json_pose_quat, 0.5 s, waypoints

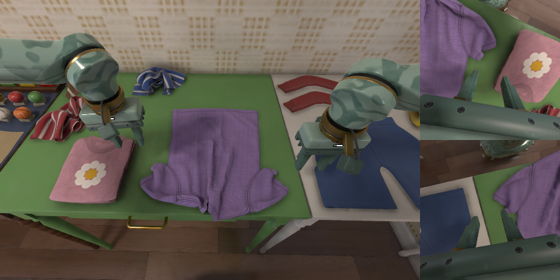R 392 -232 931, -1 0 -100, 0 100 0, 42. L 453 200 939, 1 0 -100, -12 99 0, 44. Base. Head 0 52. Camera 159 0 1323, 61 0 -79, 0 -100 0
{"right": {"position": [0.392, -0.232, 0.931], "rotation": [0.003, 0.002, -1.000, 0.000], "gripper": 0.042}, "left": {"position": [0.453, 0.200, 0.939], "rotation": [0.004, -0.058, 0.998, -0.002], "gripper": 0.044}, "base": [0.000, 0.000, 0.000], "head": [0.002, 0.909]}

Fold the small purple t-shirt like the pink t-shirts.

{"right": {"position": [0.388, -0.209, 0.881], "rotation": [-0.001, 0.002, -1.000, -0.002], "gripper": 0.039}, "left": {"position": [0.421, 0.184, 0.888], "rotation": [0.004, 0.001, 1.000, 0.000], "gripper": 0.037}}
